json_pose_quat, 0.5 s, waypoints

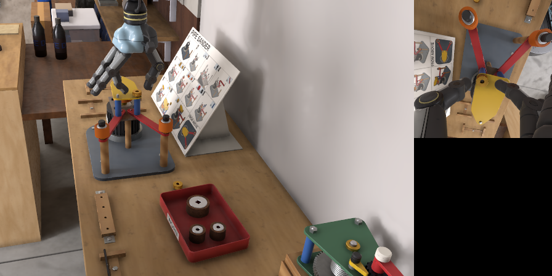R 662 -85 1056, 0 -1 -100, -87 49 0, 45, tips 0 -35 176, 30 123 158, 0 34 178, -30 118 163. Camera -219 -833 1572, 75 43 -51, 53 -84 7
{"arm": {"position": [0.662, -0.085, 1.056], "rotation": [0.003, 0.503, -0.864, 0.004], "gripper": 0.045, "thumb": [0.000, -0.035, 0.176], "index": [0.030, 0.123, 0.158], "middle": [0.000, 0.034, 0.178], "ring": [-0.030, 0.118, 0.163]}}

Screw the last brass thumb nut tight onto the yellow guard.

{"arm": {"position": [0.610, -0.116, 1.065], "rotation": [0.004, 0.735, -0.678, 0.003], "thumb": [0.000, -0.036, 0.176], "index": [0.030, 0.124, 0.157], "middle": [0.000, 0.033, 0.178], "ring": [-0.030, 0.125, 0.157]}}
